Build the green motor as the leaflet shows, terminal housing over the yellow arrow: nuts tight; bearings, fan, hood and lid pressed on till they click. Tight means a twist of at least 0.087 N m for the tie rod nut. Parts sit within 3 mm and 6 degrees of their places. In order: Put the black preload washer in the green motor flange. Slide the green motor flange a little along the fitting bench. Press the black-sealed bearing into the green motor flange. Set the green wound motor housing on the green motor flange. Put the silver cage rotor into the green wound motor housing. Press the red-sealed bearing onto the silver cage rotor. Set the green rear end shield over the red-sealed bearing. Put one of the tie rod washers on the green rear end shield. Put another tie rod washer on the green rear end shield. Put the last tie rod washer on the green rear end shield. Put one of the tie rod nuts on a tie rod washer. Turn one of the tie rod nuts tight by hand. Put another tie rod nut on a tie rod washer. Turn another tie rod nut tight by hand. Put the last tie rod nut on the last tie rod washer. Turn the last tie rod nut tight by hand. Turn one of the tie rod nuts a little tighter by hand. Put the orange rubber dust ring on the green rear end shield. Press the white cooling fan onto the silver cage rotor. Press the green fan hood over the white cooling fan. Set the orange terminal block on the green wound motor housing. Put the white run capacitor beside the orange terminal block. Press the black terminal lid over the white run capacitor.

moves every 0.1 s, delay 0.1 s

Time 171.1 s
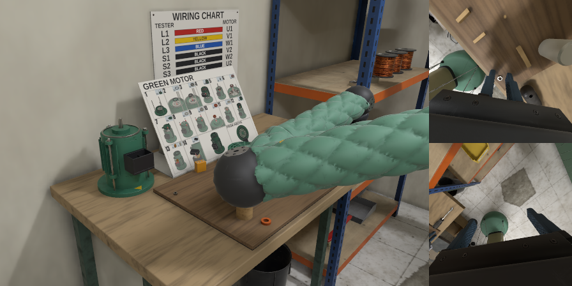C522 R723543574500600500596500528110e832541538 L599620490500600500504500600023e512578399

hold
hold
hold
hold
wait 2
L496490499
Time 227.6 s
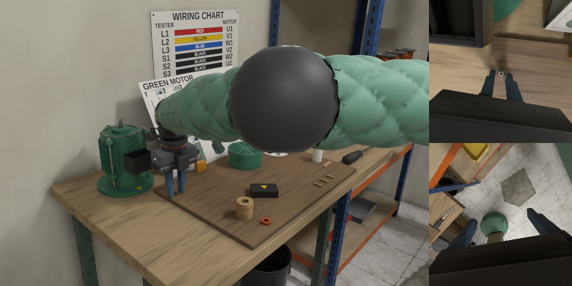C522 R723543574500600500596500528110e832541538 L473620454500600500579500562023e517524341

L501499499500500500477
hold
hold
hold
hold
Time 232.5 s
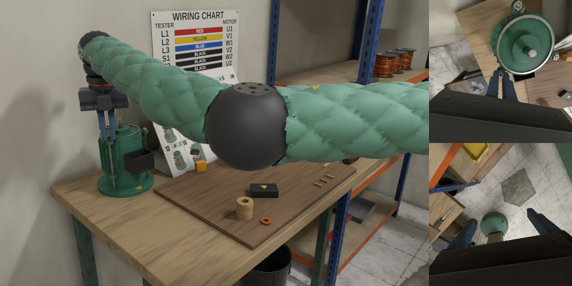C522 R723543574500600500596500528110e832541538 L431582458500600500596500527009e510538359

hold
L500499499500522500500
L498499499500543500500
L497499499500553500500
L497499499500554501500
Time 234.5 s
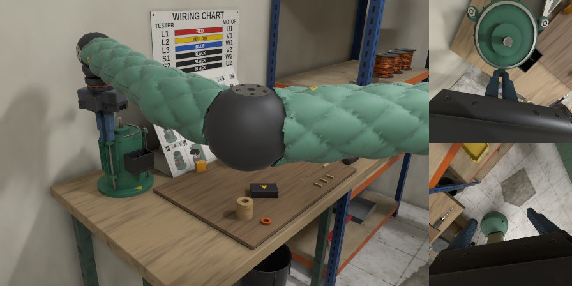C522 R723543574500600500596500528110e832541538 L430583458501600500590499457009e510539361

L500498499500497501500
L501498498500461501500
L503498498500446500500
L504498498500444500500
L505498499500443500500
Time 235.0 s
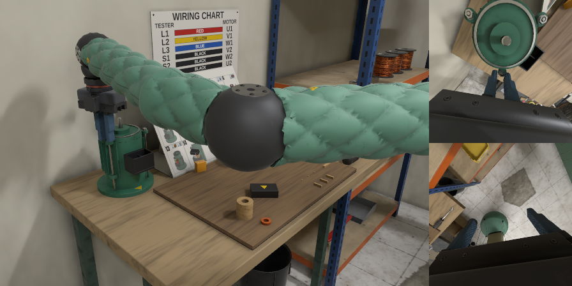C522 R723543574500600500596500528110e832541538 L430583458500600500595500469015e510538360

L504497499500454501492
L501497499500492500500
L500498499500532500500
L498498499500553500500
L498498500500557500500
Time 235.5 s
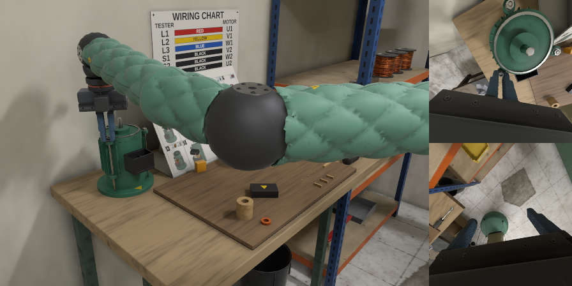C522 R723543574500600500596500528110e832541538 L430583458500600500600500507009e510538360

L498498500500557500497
L499498500501553500506
L500498499501521501500
L501498499500478501500
L503497498500452501500
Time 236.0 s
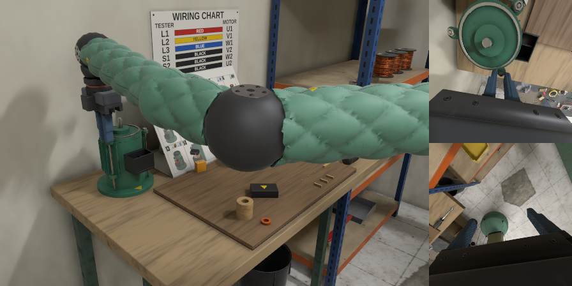C522 R723543574500600500596500528110e832541538 L429583458501600500573500432015e510539361

L504497499500445500500
L504497498500444500500
L504499499500444500500
L502498499500467500492
L501498499500510500500
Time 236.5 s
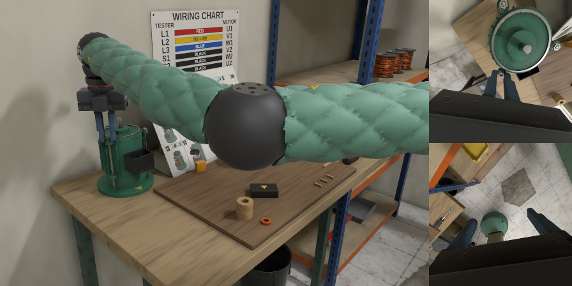C522 R723543574500600500596500528110e832541538 L430583458500600500598500517015e510538360

L499498499500543500500
L499498499501555500500
L499498499501557500500
L499498500500557501497
L499498500500543501506
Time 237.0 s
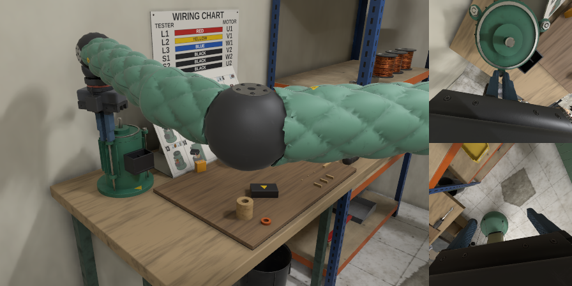C522 R723543574500600500596500528110e832541538 L430583458501600500591499460009e510538360

L500498499500503501500
L502498498500466500500
L504498498500447500500
L504497498500444500500
L504497499500443501500
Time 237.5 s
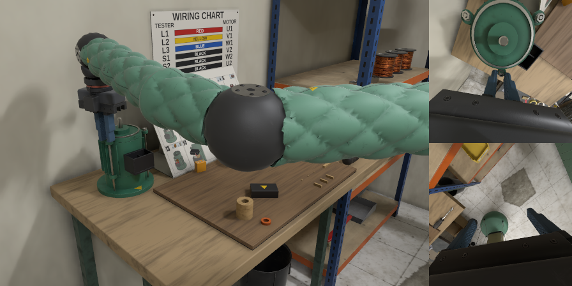C522 R723543574500600500596500528110e832541538 L430583458501600500594499466015e510538360

L503498499500448501492
L502498499500484500500
L500498499500525500500
L499498499500551500500
L499498499500557500497
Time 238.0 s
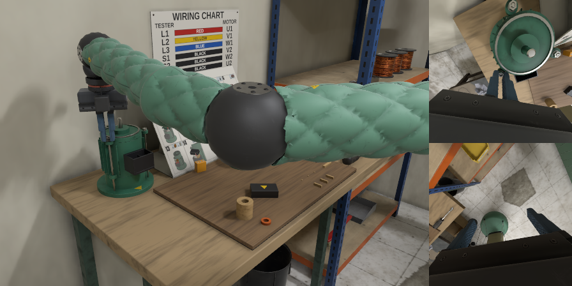C522 R723543574500600500596500528110e832541538 L430583458500600500599500511009e510538360

L499498500501556500500
L499498500501557500506
L500498499500530500500
L501498498500486501500
L502498498500455501500
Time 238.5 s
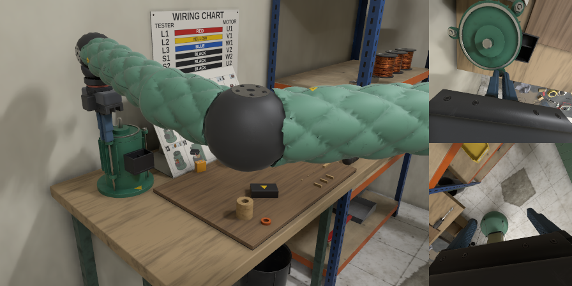C522 R723543574500600500596500528110e832541538 L430583458501600500572499430015e510539361

L504498498500444500500
L504498499500443500500
L504498499500444500500
L503498499500460500492
L501497499500501500500
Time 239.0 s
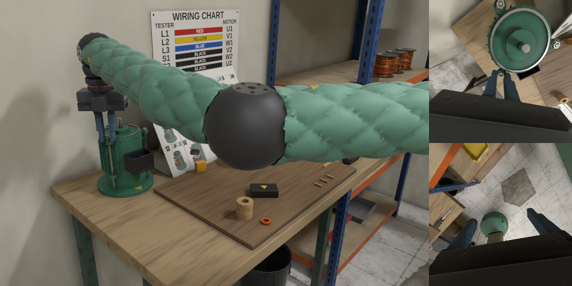C522 R723543574500600500596500528110e832541538 L430583458500600500599500513015e510538360

L500498499500537500500
L499498499500554500500
L499498499501557500500
L499498500501557500500
L499498500500553501497
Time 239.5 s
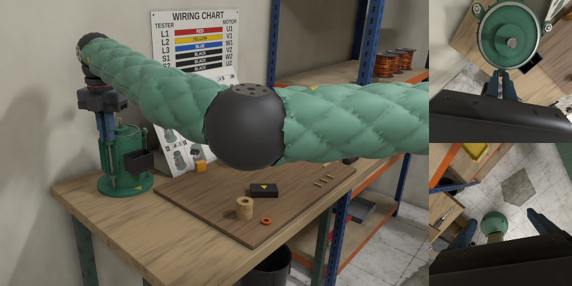C522 R723543574500600500596500528110e832541538 L430583458501600500593499464009e510538360

L500498500500534501500
hold
hold
hold
L501498498500478501506
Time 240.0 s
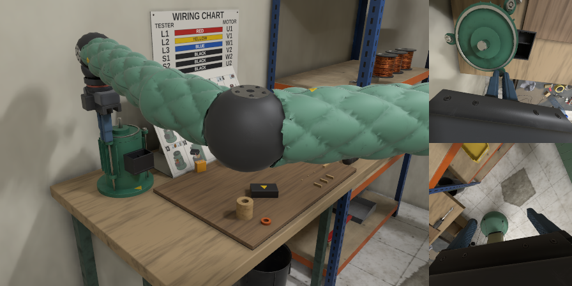C522 R723543574500600500596500528110e832541538 L429583459501600500564499423009e510539361

L502498498500456501500
L502498498500444500500
L503498498500444500500
L504498498500444500500
L504497499500445501492
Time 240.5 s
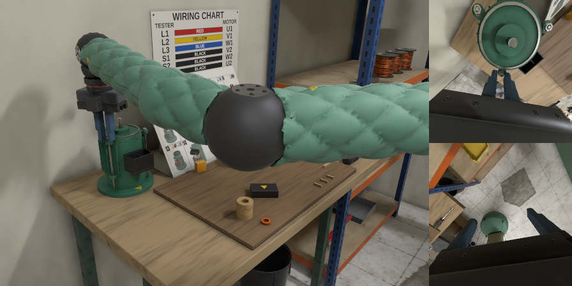C522 R723543574500600500596500528110e832541538 L430583458500600500598499482015e510538360

L503497499500476500500
L501498499500519500500
L499498499501547500500
L499498499501555500500
L499497499500557500497
